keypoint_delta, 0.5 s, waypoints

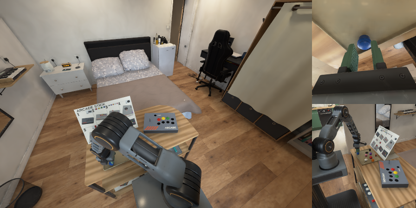R -314 762 265, 1 100 0, 100 -1 3, 30. Base. Camera 817, 0 67 74, 100 0 0

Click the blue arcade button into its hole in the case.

R500520497 B500500500
